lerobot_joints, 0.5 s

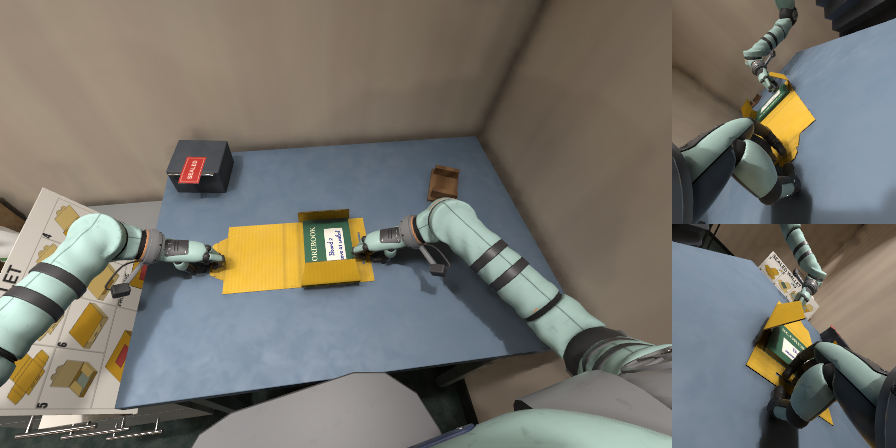R joints 8 36 -14 101 93 -73 -35, 403 -201 779, 7 17 -98, 39 90 19, 4, tips 15 27 90, 15 52 91, 5 37 62. L joints 40 36 -43 71 121 -74 -59, 472 125 780, -1 -22 -98, 5 97 -22, 5, tips 14 -27 90, 15 -52 92, 5 -37 62. Torso joints 274. Base. Head -17 50. Camera 113 -22 1390, 54 -19 -82, -29 -96 3
{"right_j1.pos": 8.4, "right_j2.pos": 35.7, "right_j3.pos": -14.4, "right_j4.pos": 100.8, "right_j5.pos": 92.9, "right_j6.pos": -72.8, "right_j7.pos": -34.9, "right_grip.pos": 5, "right_thumb_x.pos": 14.8, "right_thumb_y.pos": 27.4, "right_thumb_z.pos": 89.9, "right_index_x.pos": 15.0, "right_index_y.pos": 52.3, "right_index_z.pos": 91.1, "right_middle_x.pos": 5.3, "right_middle_y.pos": 36.5, "right_middle_z.pos": 62.4, "left_j1.pos": 40.2, "left_j2.pos": 36.4, "left_j3.pos": -42.7, "left_j4.pos": 71.3, "left_j5.pos": 121.0, "left_j6.pos": -73.8, "left_j7.pos": -59.0, "left_grip.pos": 6, "left_thumb_x.pos": 14.4, "left_thumb_y.pos": -26.5, "left_thumb_z.pos": 90.2, "left_index_x.pos": 15.2, "left_index_y.pos": -52.2, "left_index_z.pos": 91.7, "left_middle_x.pos": 5.1, "left_middle_y.pos": -36.5, "left_middle_z.pos": 62.4, "t1.pos": 273.8, "forward.pos": 0.0, "left.pos": 0.0, "turn_left.pos": 0.0, "pan.pos": -16.9, "tilt.pos": 50.2}

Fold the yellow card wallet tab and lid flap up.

{"right_j1.pos": 12.6, "right_j2.pos": 36.5, "right_j3.pos": -18.8, "right_j4.pos": 101.1, "right_j5.pos": 87.3, "right_j6.pos": -76.3, "right_j7.pos": -26.0, "right_grip.pos": 8, "right_thumb_x.pos": 14.7, "right_thumb_y.pos": 25.0, "right_thumb_z.pos": 91.6, "right_index_x.pos": 15.0, "right_index_y.pos": 52.5, "right_index_z.pos": 91.2, "right_middle_x.pos": 5.3, "right_middle_y.pos": 36.8, "right_middle_z.pos": 62.8, "left_j1.pos": 41.3, "left_j2.pos": 35.9, "left_j3.pos": -44.6, "left_j4.pos": 72.5, "left_j5.pos": 117.8, "left_j6.pos": -72.4, "left_j7.pos": -55.8, "left_grip.pos": 7, "left_thumb_x.pos": 15.2, "left_thumb_y.pos": -26.5, "left_thumb_z.pos": 90.3, "left_index_x.pos": 15.2, "left_index_y.pos": -52.3, "left_index_z.pos": 91.8, "left_middle_x.pos": 5.3, "left_middle_y.pos": -36.6, "left_middle_z.pos": 62.9, "t1.pos": 273.5, "forward.pos": -0.1, "left.pos": 0.0, "turn_left.pos": 0.0, "pan.pos": -16.8, "tilt.pos": 50.1}
